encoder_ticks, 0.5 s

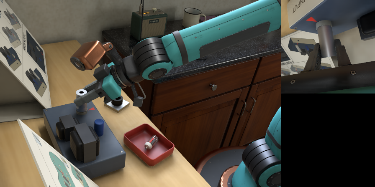R joints 5 -10 124 -30 16 35, 693 -86 909, 76 -20 -61, 26 97 0, 28. Camera 743 587 1396, -25 -78 -57, -97 24 10
2106,1937,3462,1703,2225,2450,28

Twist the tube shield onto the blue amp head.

2028,1965,3436,1389,2433,2937,22
